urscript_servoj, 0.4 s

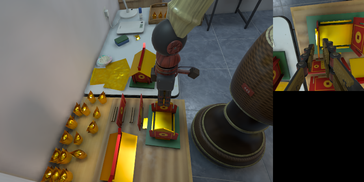R joints 3 22 34 94 0 30 21, 575 -28 131, 1 -1 -100, 40 92 0, 20. Torso joints 264. Base. Camera 691 246 605, -3 -59 -80, -96 23 -13
servoj([0.0506, 0.3778, 0.5903, 1.6367, -0.0078, 0.5223, 0.3649])
rq_move(217)
set_torso([0.264])
set_base([0.000, 0.000, 0.0000])

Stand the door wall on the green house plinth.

servoj([0.0515, 0.3333, 0.5294, 1.6179, -0.0015, 0.6529, 0.7517])
rq_move(196)
